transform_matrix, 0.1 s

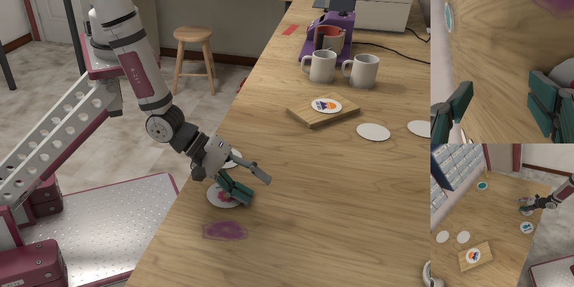R 419 -607 42, 66 -52 -54, -42 33 -84, 66. Camera 117 -1203 630, 27 77 -58, 94 -34 -2
matrix: -0.620 -0.424 0.660 0.419 -0.784 0.334 -0.523 -0.607 0.001 -0.842 -0.540 0.042; gripper: 0.066

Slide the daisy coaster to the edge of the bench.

matrix: -0.619 -0.427 0.659 0.399 -0.785 0.336 -0.520 -0.592 0.001 -0.839 -0.544 0.040; gripper: 0.067
